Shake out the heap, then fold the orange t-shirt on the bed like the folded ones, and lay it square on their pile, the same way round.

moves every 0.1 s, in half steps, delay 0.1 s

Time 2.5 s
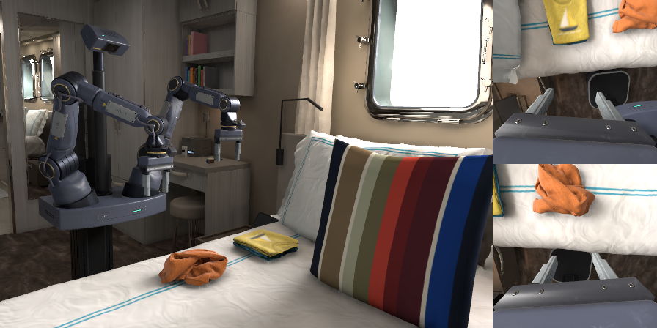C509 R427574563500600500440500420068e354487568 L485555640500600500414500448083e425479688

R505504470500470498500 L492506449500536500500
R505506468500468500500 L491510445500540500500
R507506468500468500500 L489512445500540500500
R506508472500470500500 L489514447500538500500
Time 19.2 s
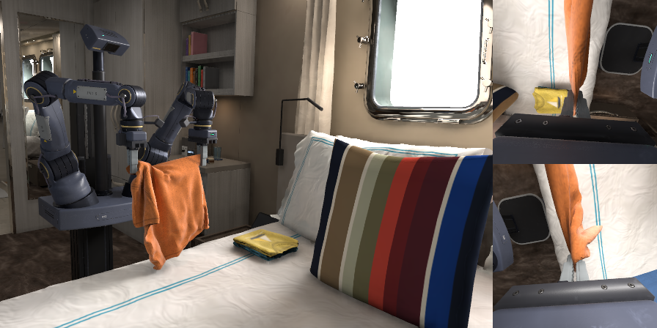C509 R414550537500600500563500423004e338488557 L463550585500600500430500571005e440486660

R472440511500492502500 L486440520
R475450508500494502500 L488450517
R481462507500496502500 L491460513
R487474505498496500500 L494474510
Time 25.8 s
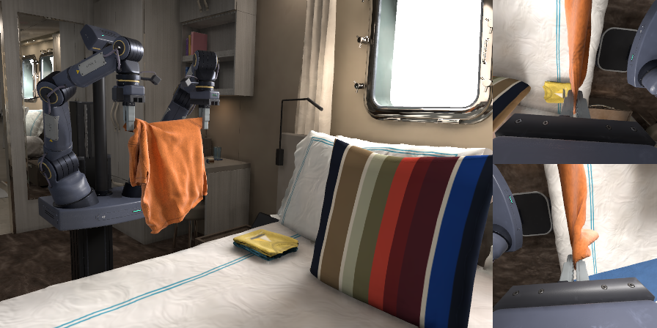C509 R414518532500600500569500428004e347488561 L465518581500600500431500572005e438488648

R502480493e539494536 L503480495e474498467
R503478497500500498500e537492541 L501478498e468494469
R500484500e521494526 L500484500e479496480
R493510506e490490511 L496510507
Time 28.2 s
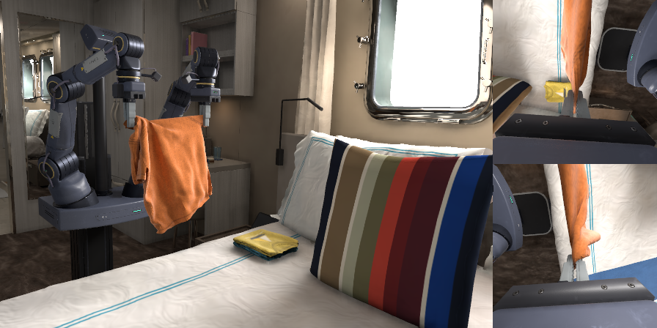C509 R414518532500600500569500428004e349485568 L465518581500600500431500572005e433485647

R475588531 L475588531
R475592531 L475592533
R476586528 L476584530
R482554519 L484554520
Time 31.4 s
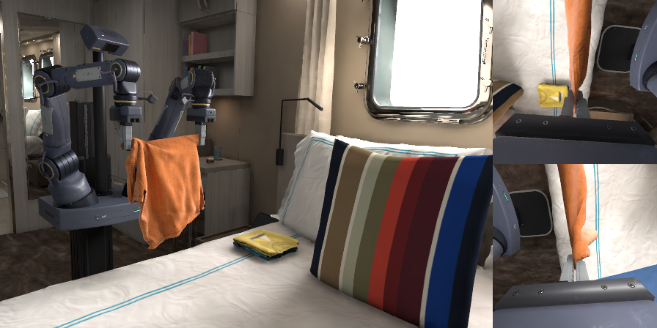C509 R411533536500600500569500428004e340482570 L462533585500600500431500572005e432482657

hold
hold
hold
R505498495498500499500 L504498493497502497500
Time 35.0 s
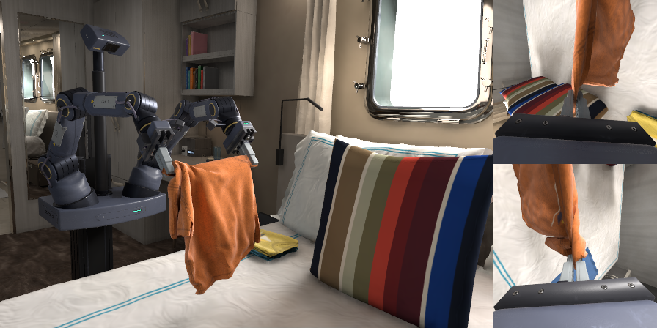C509 R455541480545571446546430446004e364500556 L509541525545571446454570554005e444506625

hold
hold
hold
hold
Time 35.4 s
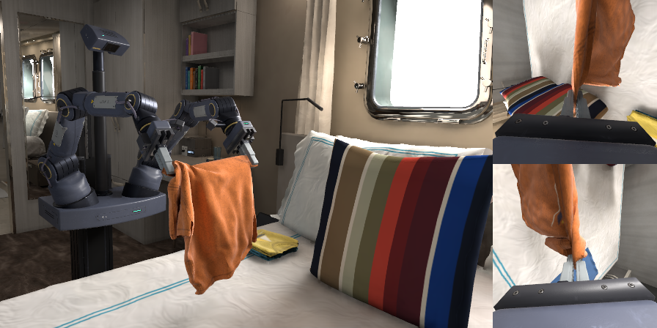C509 R455541480545571446546430446004e364500556 L509541525545571446454570555005e444506625

hold
hold
hold
hold
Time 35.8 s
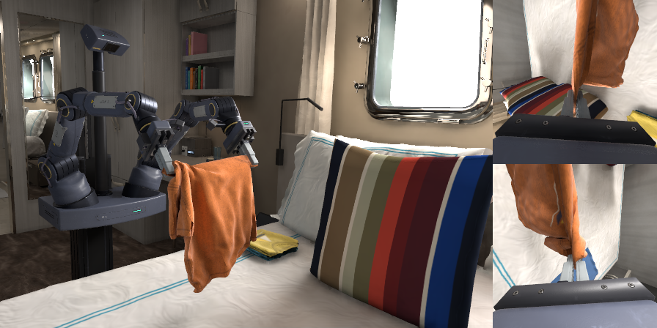C509 R455541480545571446546430446004e364500556 L509541525545571446454570555005e444506625

hold
hold
hold
hold
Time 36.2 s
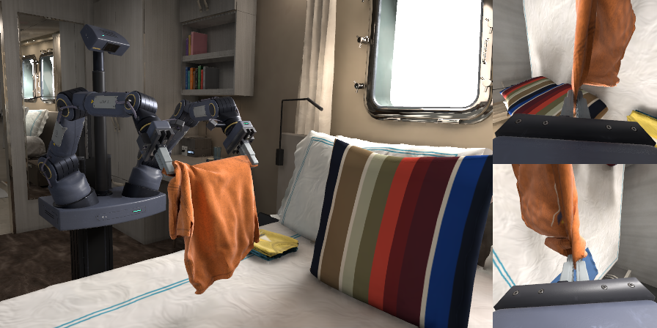C509 R455541480545571446546430446004e364500556 L509541525545571446454570555005e444506625

hold
R499502502 L499502502
R497508505 L497508505
R494520508 L496518507
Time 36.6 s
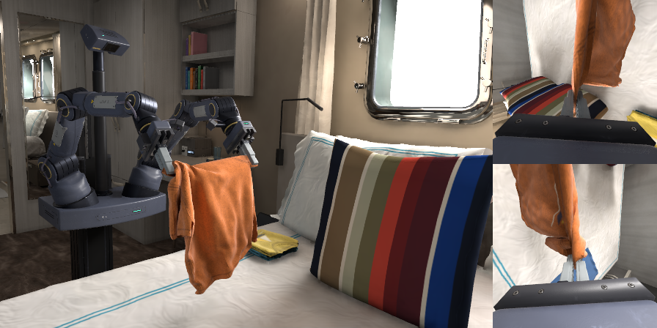C509 R455541480545571446546430446004e364500556 L509541525545571446454570555005e444506625

R490530511 L494526510
R487542515e497490511 L491538514
R486552520 L490548517498502500500
R481560525500502500500 L486556520
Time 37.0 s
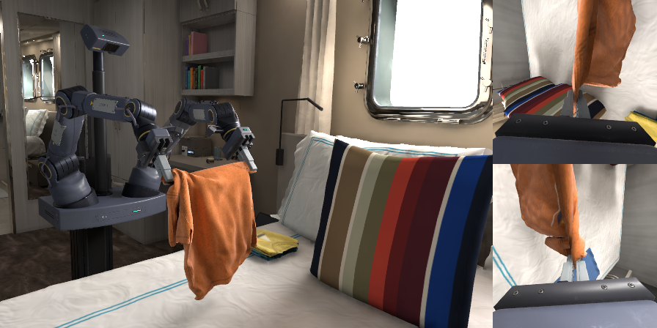C509 R454546481545571446546430446004e362498557 L508546526545571446454570554005e444504628

R478566530 L483562525500502500500
R474570535500504500500 L480566529
R472568538500504500500 L479566532500504500500e492486510
R470566544500504502500 L477566534500504500500e492488508
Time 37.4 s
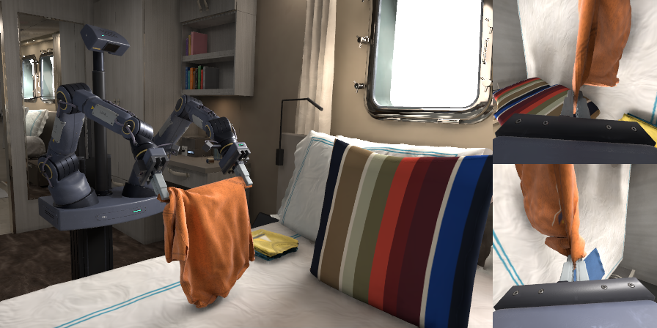C509 R450561487545571446545430445004e362495561 L505560531545571446455570555005e444501632

R468564547500504502500 L476562539502504500500
R465564552502506501500 L475562541502504501500
R464564554505506503500 L473562543503506503500
R464562556505506503500 L472562546505506503500
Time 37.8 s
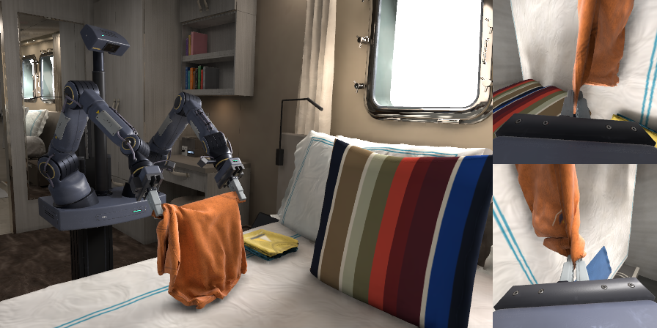C509 R444575497543572445543430443004e365492569 L500573538543572445456570557005e442498634

R463560558503506505500 L471562548505506503500
R461558559505506505500 L469558549505506503500
R459558561505506505500 L469558551505506503500
R460558557505506505500 L468556547505506503500
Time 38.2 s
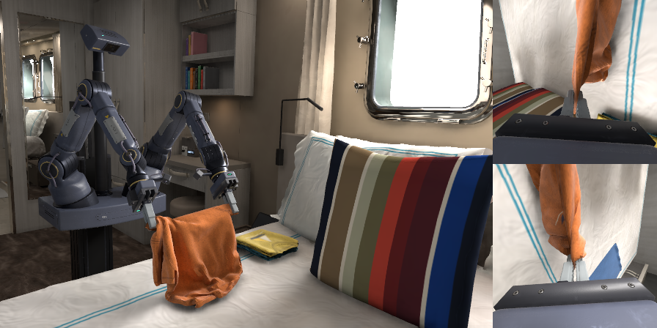C509 R437588509539575446543434439004e371491580 L495587548538575446457567561005e442496636

R461558559505506505500 L469560549505506505500
R458558557507506504500 L469560549507506504500
R458556557507506504500 L468558547507506504500
R456558558508506506500 L464560548509506504500
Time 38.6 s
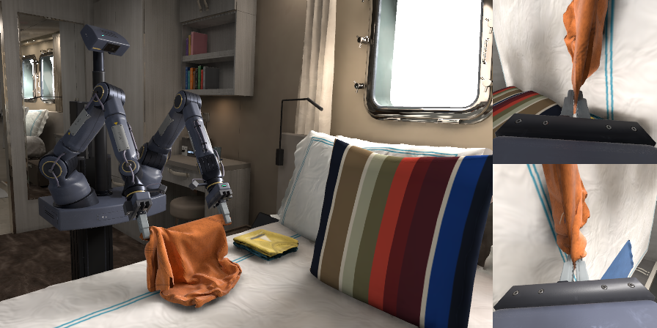C509 R429600521534578448542437435004e378494592 L489599558534578447458563565005e442496636

R458558557510506506500 L466560547510506506500
R458558555512506507500 L466558545512506507500
R456558558513506509500 L464560548514506507500
R455556560514506509500 L461558551514506507500
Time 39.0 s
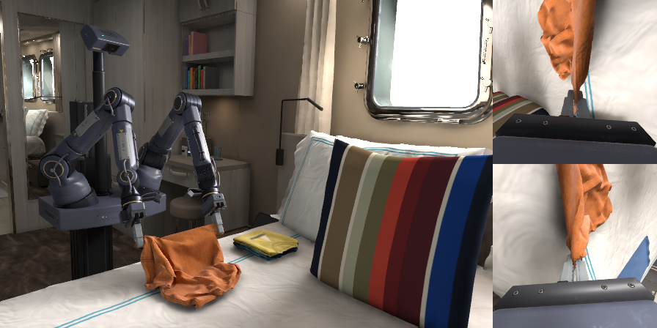C509 R421612532529583452542444429004e384498600 L482611567529582451458557571005e442498634

R454552565514506509500 L461552553514506509500
R454544565514506509500 L462546555516506508500
R456538564514504509500 L462540555516506508500
R458530557514504507500 L463532552514504507500
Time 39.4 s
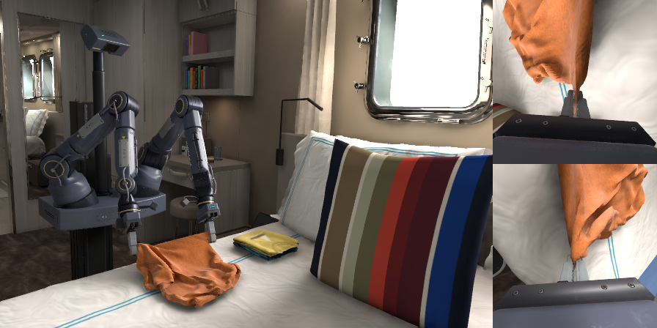C509 R412623545522589459542454422004e387501603 L474623578522589459458547578005e444500632

R463526552514504505500 L466524547512504507500
R468520545512502505500 L471518540512504505500
R475514535509502504500 L478512530509502504500
R483508523505502503500 L484508520
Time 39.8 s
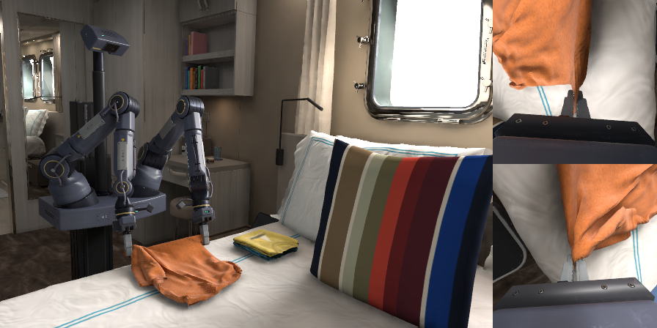C509 R405628556517593467542463417004e387501603 L468628588516593466458537583005e445501632

R489504513503502503500 L489504513504500501500
R492500508502500501500
L497500503
hold
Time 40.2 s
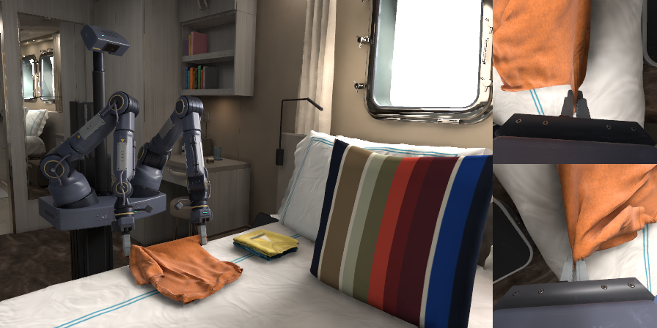C509 R403630559515594469541466416004e387501603 L465630590515594469458534584005e444501632

hold
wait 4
R498500500500500500540
R498500500500500500540
R498500500500500500540
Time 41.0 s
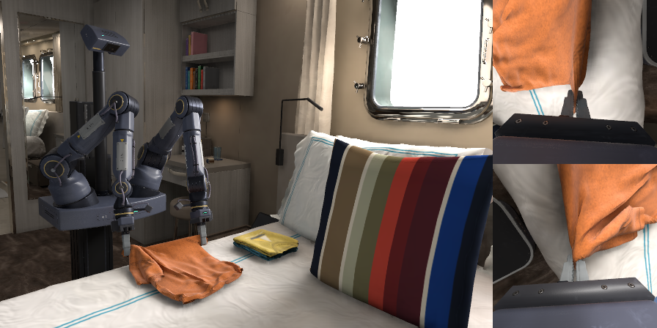C509 R402630560515594470542466416004e387501603 L465630591515594469458534584005e444501632

R498500499500500500540
R498500500500500500530
hold
hold
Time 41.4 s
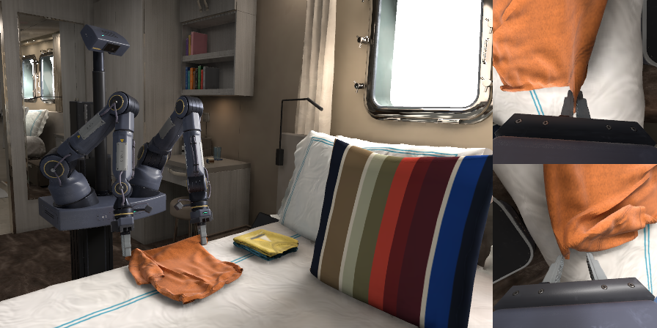C509 R402630559515594470542466416044e387501603 L466630591515594470458534584005e444501632

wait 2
R500500500
hold
R498502500
R498502500
R498502500
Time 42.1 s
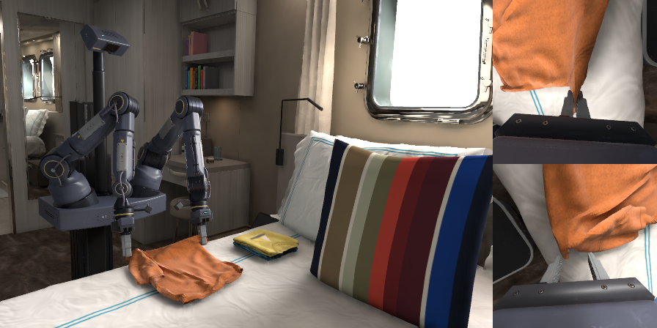C509 R402630559515594470542466416050e387501603 L466630591515594470458534584005e444501632

hold
R498500500
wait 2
R496490501502500500500
R495476503504498501500
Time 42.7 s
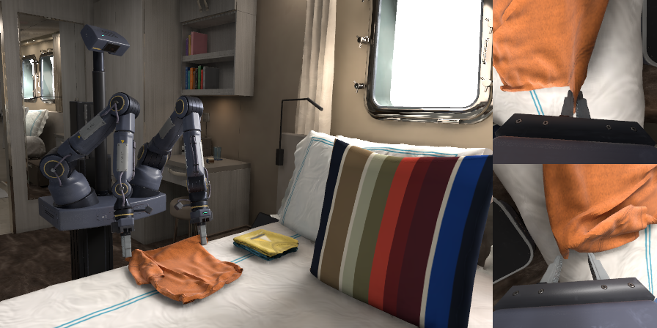C509 R402631559515594470542466416050e388502603 L466630591515594470458534584005e444501632

R491454504511496502500
R486440503515494503500
R485434497517496504500
R484440494518496506500
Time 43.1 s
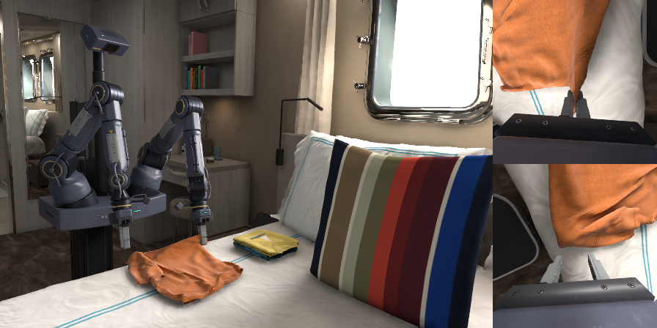C509 R400621560515596478544474414050e376492592 L466630591515594469458534584005e444501632

R490452476514498507500
R500462457510498506500
R511472436508500506500
R521476419508500506500
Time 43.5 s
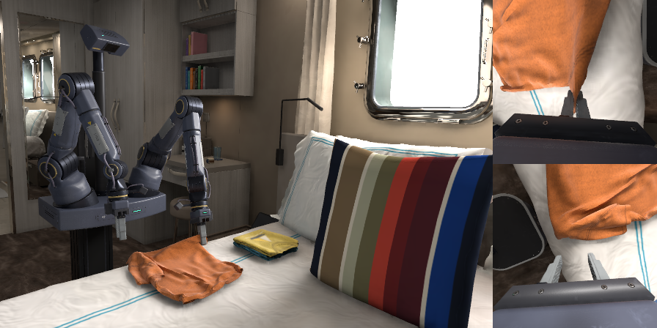C509 R399612555511598486547482413050e357486574 L465630591515594470458534584005e444501632

R530482410508500506500
R536488411507500504500
R542494420507500504500
R544502436505500505500
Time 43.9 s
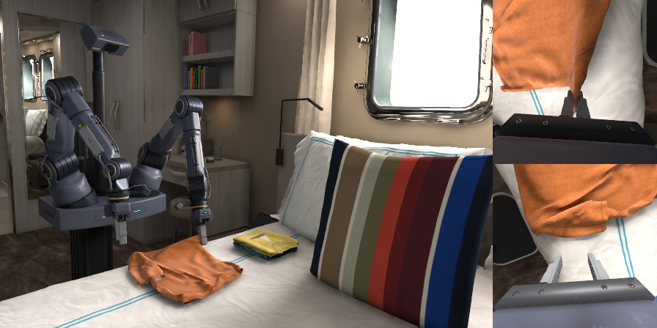C509 R405609538507599492547489412050e353491561 L465630590515594470458534584005e444501632

R549514449505498505500
R553528456508498506500
R551538465507496504500
R547538474505496503500
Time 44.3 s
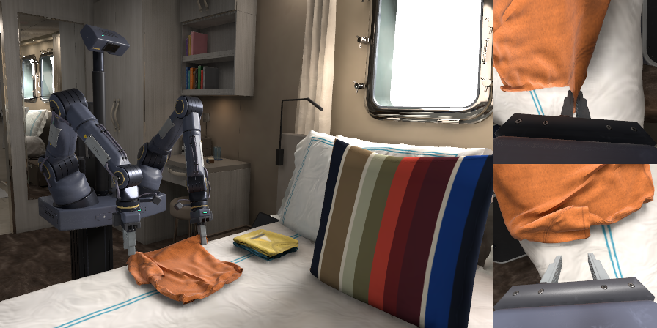C509 R416612525502600498549497413050e360501552 L465630590515594470458534584005e444501632

R535528483503498503500
R524520490500498502500
R510508498
hold
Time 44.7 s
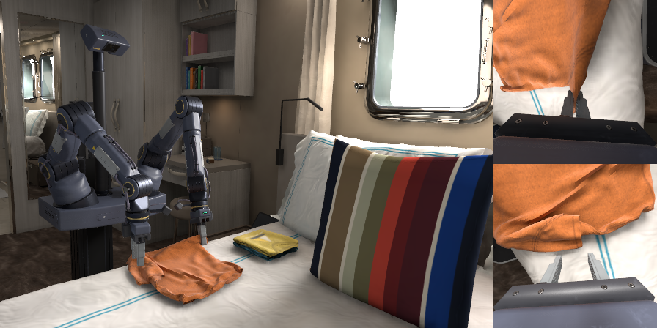C509 R423618521500600500550500414050e367510548 L465630590515594470458534584005e444501632

hold
hold
R502506501500498500500
R504516501500496500500
R505530503500492500500
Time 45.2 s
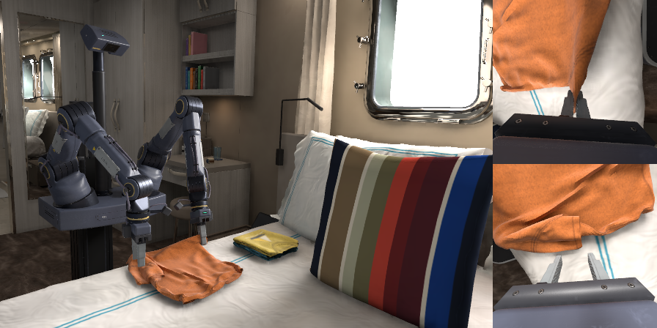C509 R423619521500600500551500414050e368511548 L465630591515594470458534584005e444501632

R505536503500490500500
R503540503
R503540503500496500500
R501542504
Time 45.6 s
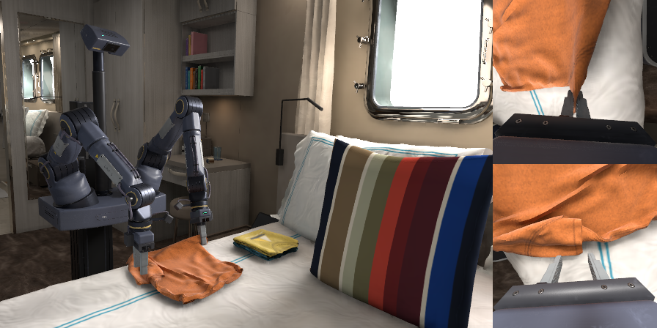C509 R425626522500600500556500417050e371516547 L465630590515594470458534584005e444501632

R500540502
R500532500
R500524500
hold
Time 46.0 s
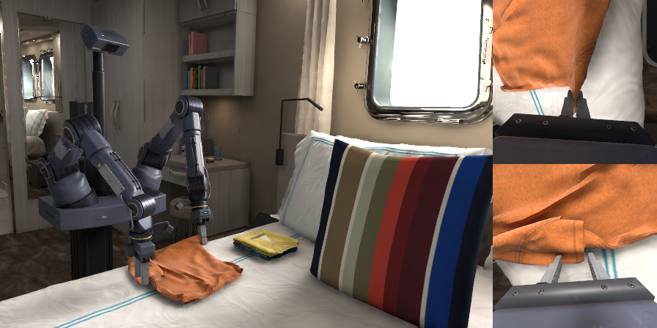C509 R425634522500600500556500417050e373521545 L465630590515594470458534584005e444501632

R499502502
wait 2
R498502500500500498460
R498502500500500498460
R499502502500500500460
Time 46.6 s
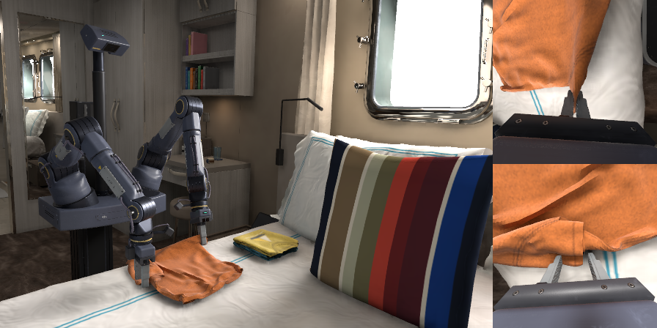C509 R425635522500600500556500417050e374522545 L465630591515594470458534584005e444501632

R500502500500500500460
R500502500498500500490
R498502500498500499493
R498502500500500498495
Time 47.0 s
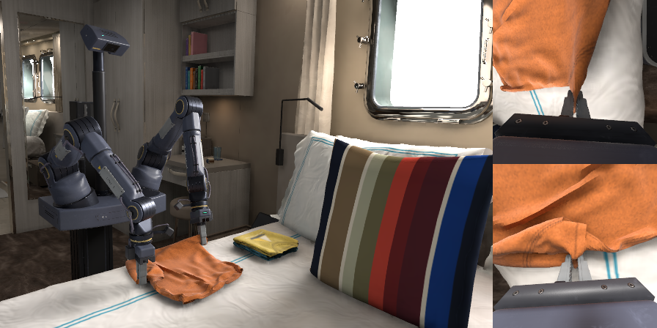C509 R425635522500600501556501417010e374522545 L465630591515594470458534584005e444501632

R498502500500500500495
hold
hold
hold
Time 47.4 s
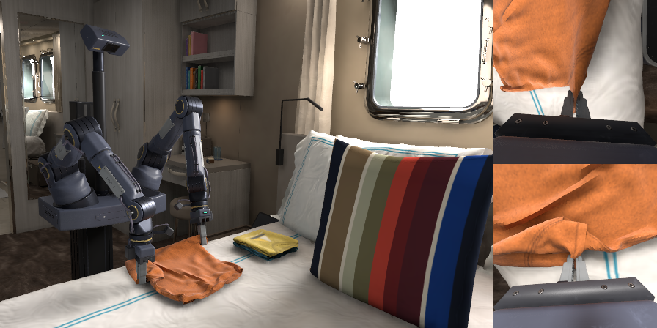C509 R425635522500600500556500417004e374522545 L465630591515594470458534584005e444501632

hold
R498502500500500498490
hold
hold
hold
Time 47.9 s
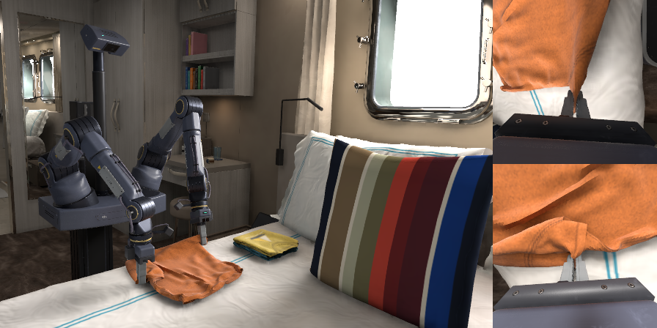C509 R425635522500600500556500417004e373522545 L465630591515594470458534584005e444501632

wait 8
R496498501500504500500
R494490499500506500500
R487476497500512500500
R481462496500520500500
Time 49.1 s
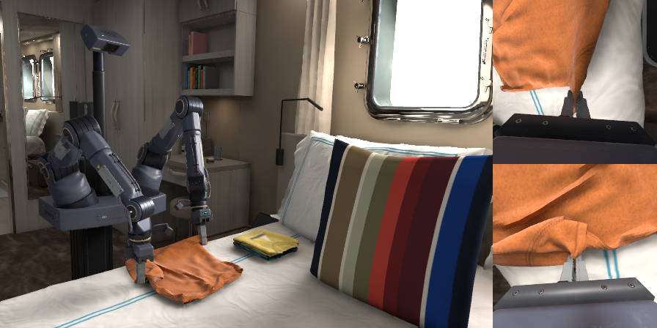C509 R424634522500600500554500416004e373521545 L465630590515594470458534584005e444501632

R472454494500528500500
R466452494500534500500
R459464493500536500500
R455476494500538500500
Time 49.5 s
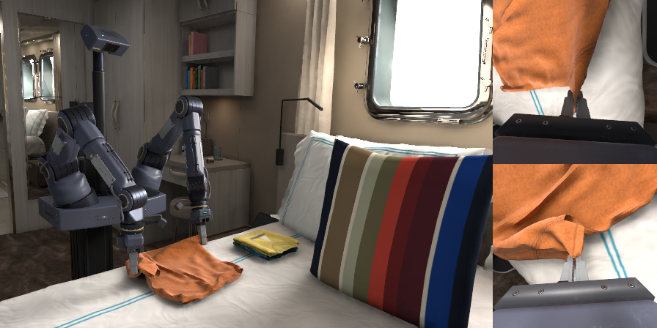C509 R418625521501600500536500407004e368514547 L465630591515594470458534584005e444501632

R453488493500540502500
R452490495500540502500
R450492496500540500500
R450492498498538500500
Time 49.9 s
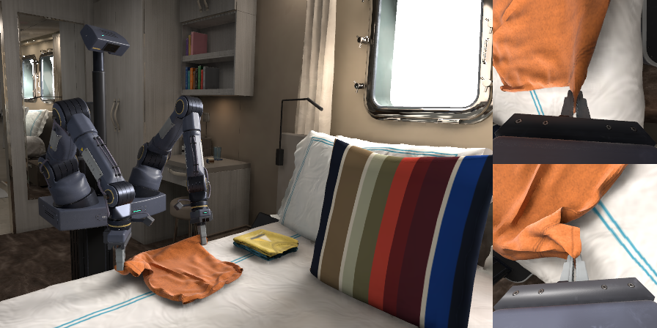C509 R409623519500600500508500400004e364508548 L465630590515594470458534584005e444501632

R451494500500538500500
R451494502500538500500
R451496503500540500500
R456498506500540500500
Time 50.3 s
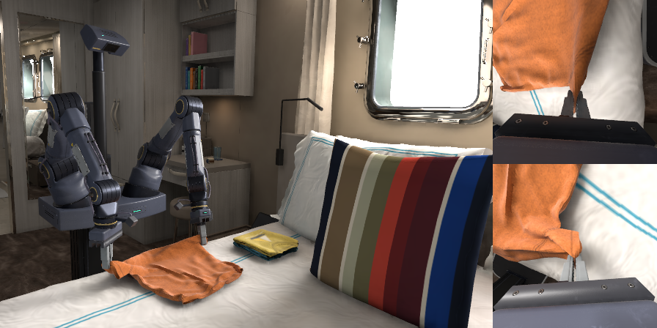C509 R399622519500600500481500402004e359503549 L465630590515594470458534584005e444501632

R457502510500540500500e499486513
R458506512500540502500
R460512514500538502500
R461516516500538500500
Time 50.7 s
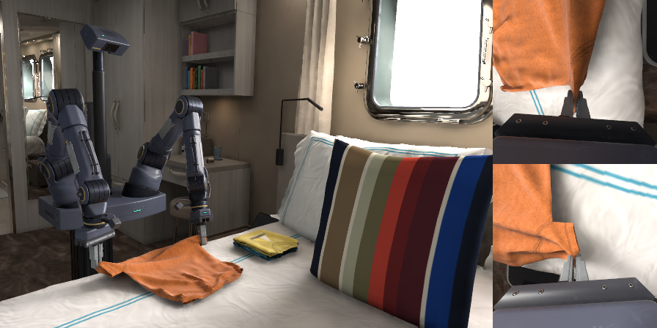C509 R390623521500600500454500411004e358500552 L465630591515594470458534584005e444501632

R461518518500538500500
R463520517498536500500
R471518517500530500500
R477516514500524500500
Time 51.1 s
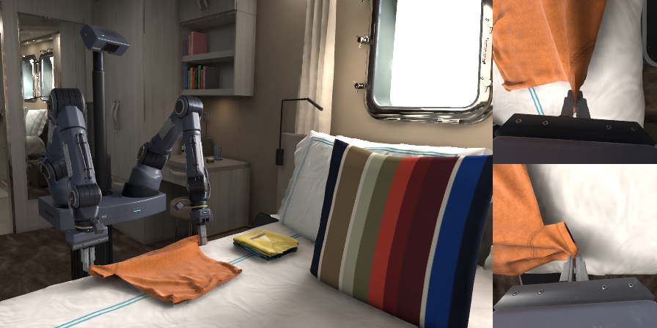C509 R383627524500600500433500426004e359499553 L465630590515594470458534584005e444501631

R484510510500518500500
R490506509500512500500
R495502505
hold
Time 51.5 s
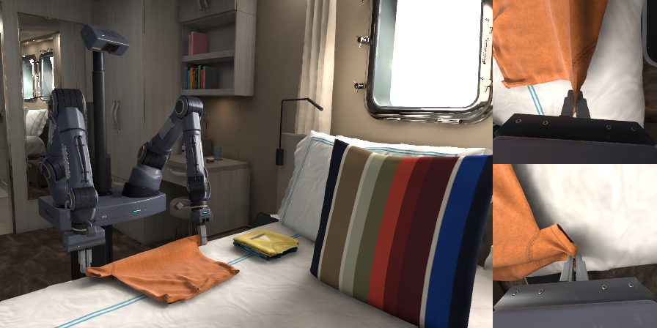C509 R380629526500600500425500434004e359500553 L465630590515594470458534584005e444501631

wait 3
R498500500500500500540 L500500502500500500540
R498502500500500500540 L500500502500500500540
R500504500500500500540 L498500500500502500540
R500504500500500500540 L498500500500502500540
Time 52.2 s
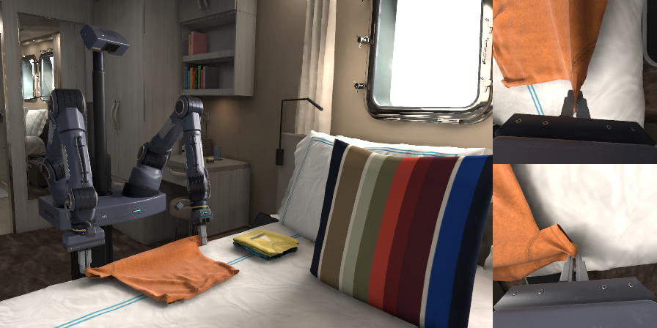C509 R380630526500600500425500434004e359500552 L466630591515594470458534584005e444501631

R500504502500500500535 L498502500500500500533
R499504502
R499504502 L498502500
hold
